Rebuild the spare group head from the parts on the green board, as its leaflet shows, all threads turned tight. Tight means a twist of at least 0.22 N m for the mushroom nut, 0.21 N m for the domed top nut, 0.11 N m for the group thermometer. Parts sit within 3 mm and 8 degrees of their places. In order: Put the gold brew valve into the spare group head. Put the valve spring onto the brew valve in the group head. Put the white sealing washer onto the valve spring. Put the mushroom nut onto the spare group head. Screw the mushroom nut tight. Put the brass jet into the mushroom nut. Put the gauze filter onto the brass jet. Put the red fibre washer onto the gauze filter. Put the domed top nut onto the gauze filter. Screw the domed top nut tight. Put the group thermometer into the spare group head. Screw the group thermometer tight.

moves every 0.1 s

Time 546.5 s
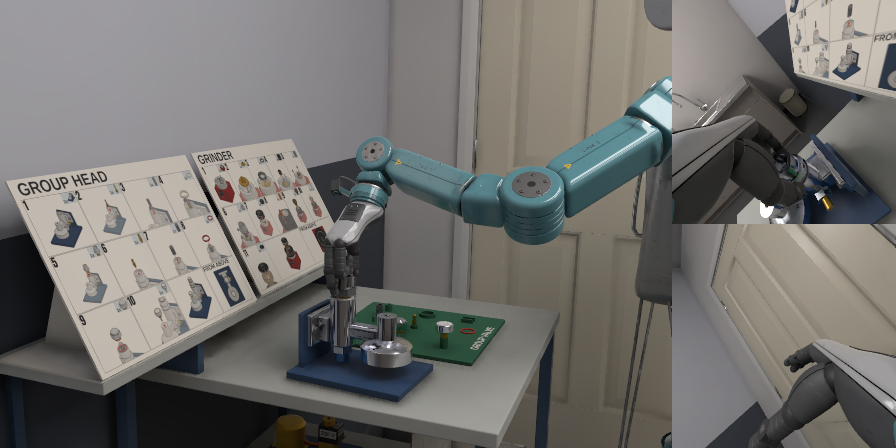C511 R700535738406501534531468589096t515488623i521606624m504606625e771564640 L505588554500600500545500590026t515482624i515425625m506456574e576550534

L500500500t500496500i500505500
L500500500500503500500t500496500i500505500
L500500500500511500500t500496500i500499500
L500500500500522500500t500499500i500502500e508493476
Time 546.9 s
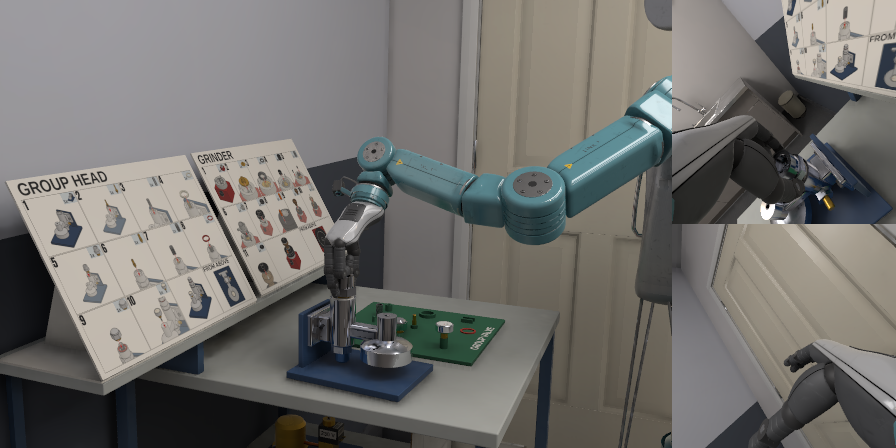C511 R700535738406501534531468589096t515488623i521606624m504606625e771564640 L505588554500600500552500585023t516479625i515427626m506456574e577550534

L500500500500534500500t500495499i501506499m500500499
L500500499500543500500t499491498i501512498m500500497
L500500499501547500500t500488497i502513497
L500500500501548500500m500500497
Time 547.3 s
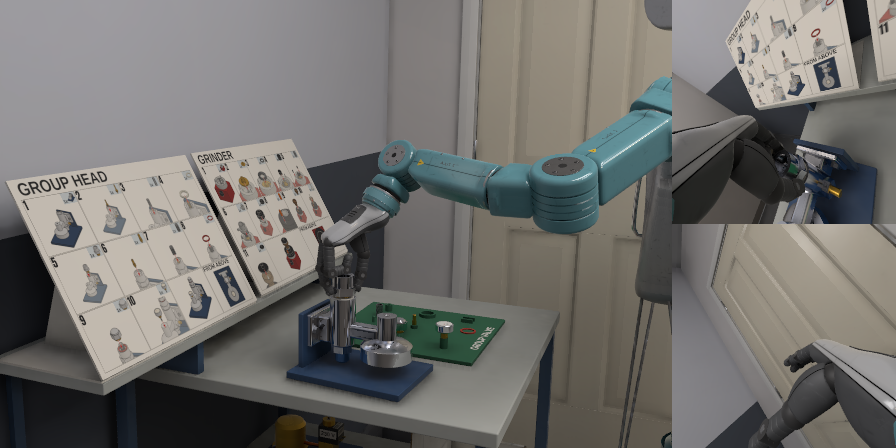C511 R700535738406501534531468589096t515488623i521606624m504606625e771564640 L505588554500600500592500539021t516479624i516429625m506456571e583543517

L501500500500549500500t499487498i501512498m500500497
L501500500500547500500m500500497e508451475
L501500500501544499500t499488498m500500497
L500500500501541499500
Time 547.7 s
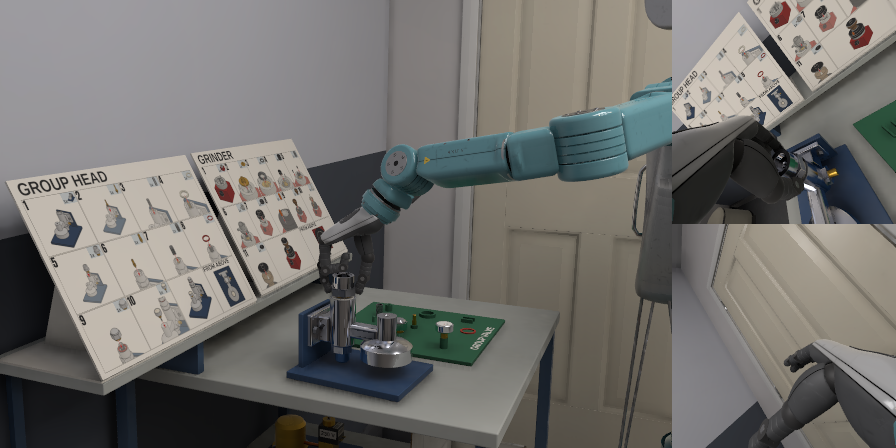C511 R700535737406501534531468589096t515488623i521606624m504606625e771564640 L506588554501600500597499474020t516477624i515427626m506456568e587525506

L499500500500538500500t499490498i502514497m500500497
L499499499500535501500
L499500499501535500500i502514497m500500497
L499500499500537500500
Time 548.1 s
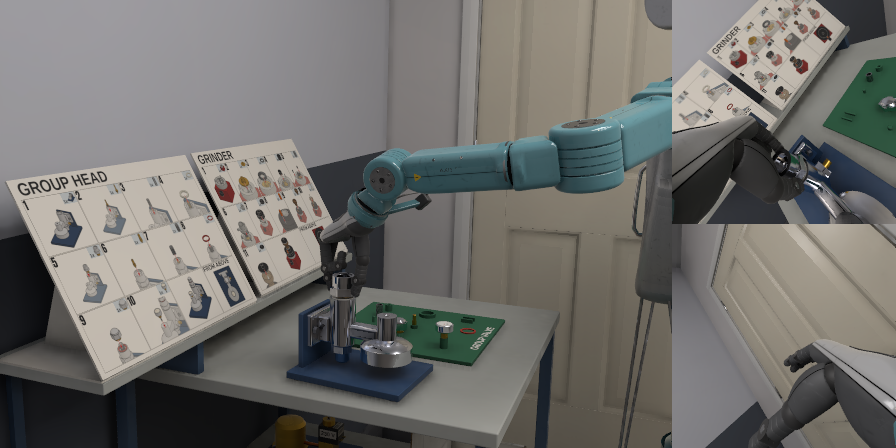C511 R700535738406501534531468589096t515488623i521606624m504606625e771564640 L505588554500600500571500430020t516478624i515428626m506456565e586529507

L500500500500533500500t500494499i501508499
L500500501500520500500t500499500i500501500m500500501
L500499501500508500500t500501500i500499500
Lt500501500i500498500
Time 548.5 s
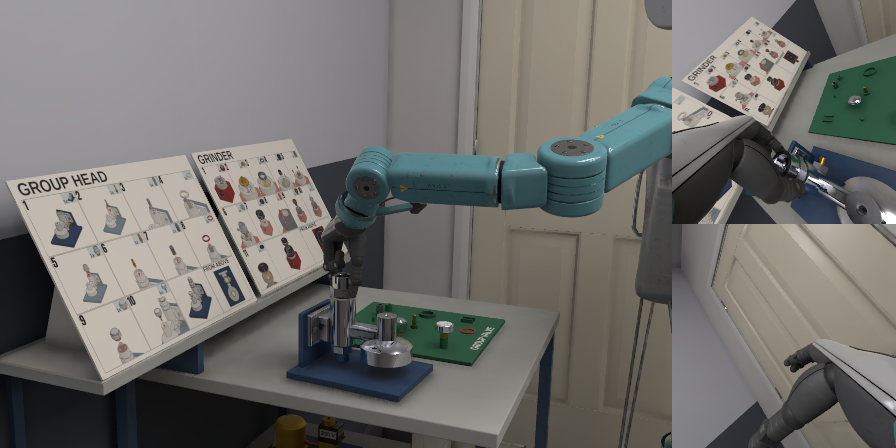C511 R700535737406501534531468589096t515488623i521606624m504606625e771564640 L505588554500600500551500414023t516480625i515427626m506456565e583537513

Lt499501500i500497500
Lt500502500i500497500
Lt499507500i500493500m500500503
L500500499500499500500t499508500i500493500m500500506
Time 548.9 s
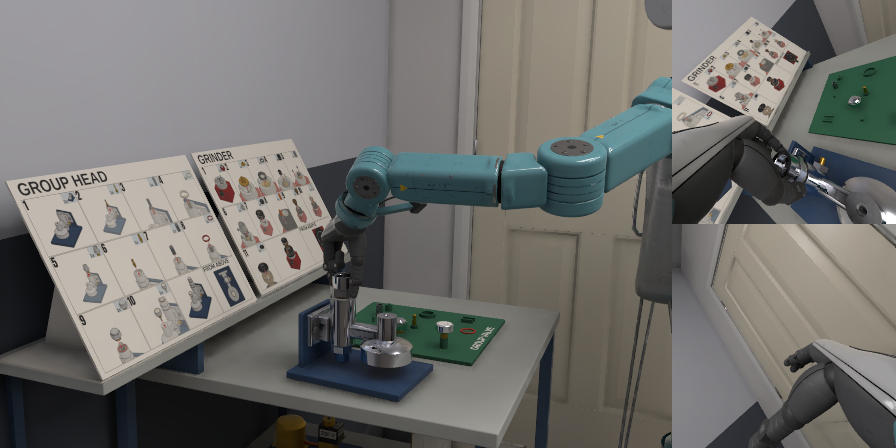C511 R700535737406501534531468589096t515488623i521606624m504606625e771564640 L505588554500600500552500414030t515484625i515422626m506456567e583537513

L500501499500494500500t499506500i500495500m500500506
L500501499499486500500m500500505
L500500499499475500500m500500503
L500500499500466500500m500500502
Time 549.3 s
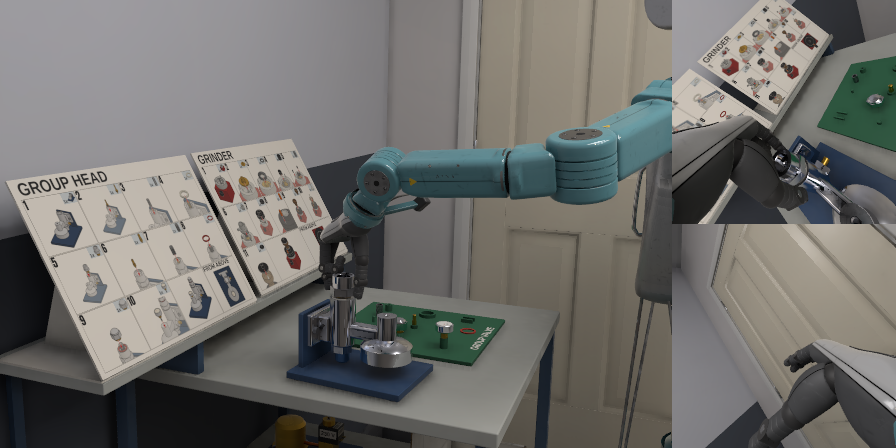C511 R700535737406501534531468589096t515488623i521606624m504606625e771564640 L505588553500600499573499431036t515488625i515419626m506457573e586532509

L501501501500463500500e505470488
L501500503501463500500t500499500m500500501e503491495
L500500502501461500500e503513500
L499500499500457501500
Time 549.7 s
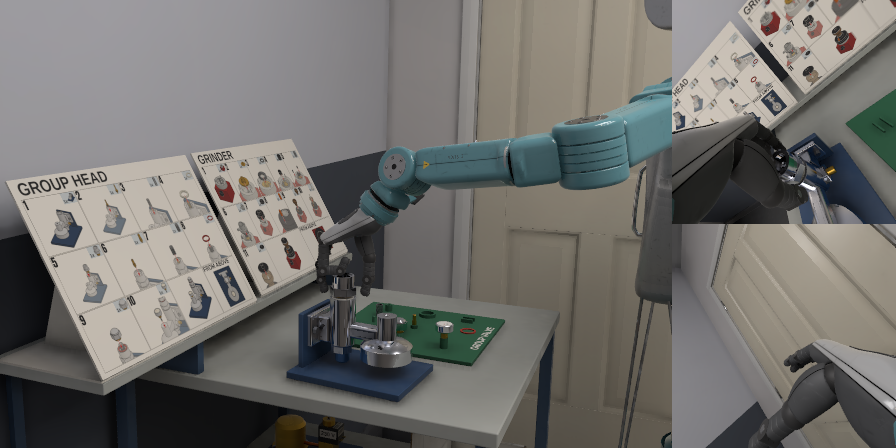C511 R700535737406501534531468589096t515488623i521606624m504606625e771564640 L506588554501600500598499480035t515488625i515419626m506457574e587527506

L499500499500453501500
L498499500500452501500
L499500500500453500500
L500500500500453500500
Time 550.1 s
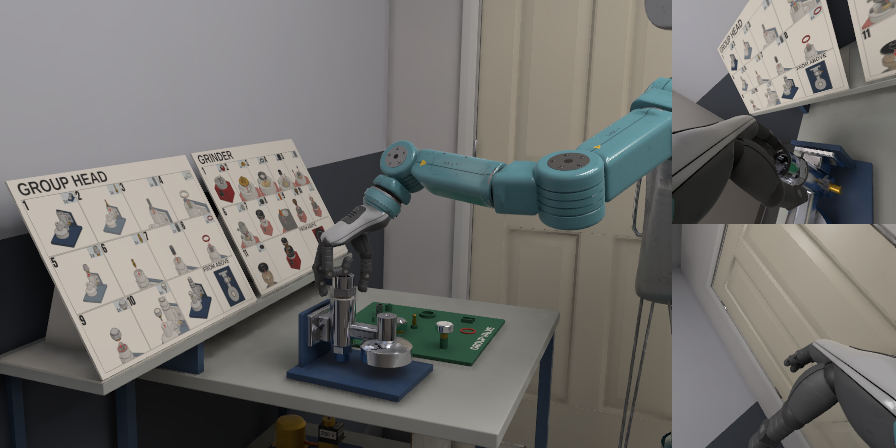C511 R700535737406501534531468589096t515488623i521606624m504606625e771564640 L505588554500600501589500546035t515488625i515419626m506457574e584541515

L500500500499454500500t500496500i500505500
L500500501499457500500
L501501501499464499500t500496500i500505500
L501501501500475499500t500496500i500506500
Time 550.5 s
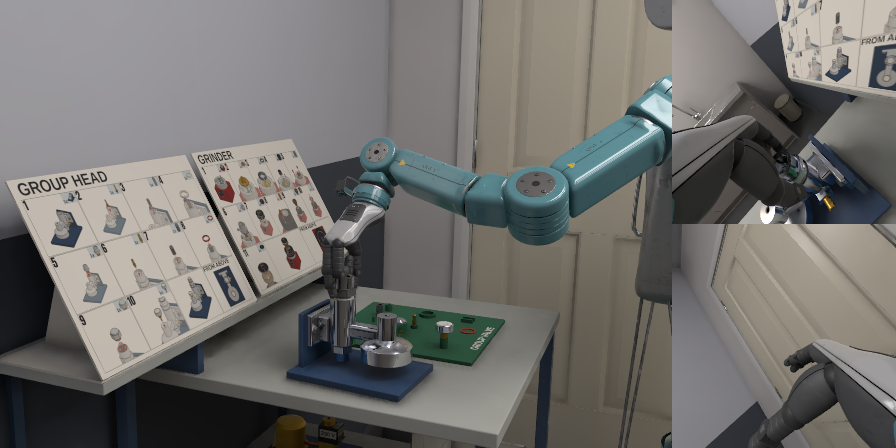C511 R700535738406501534531468589096t515488623i521606624m504606625e771564640 L505588554500600500549500587029t515484625i515424626m506457574e578550532

L501501500500487499500t500496500i500506500
Lt500495500i500507500
L500500500499503500500t500495500i500507500
L500500501500510500500t500494499i500501499
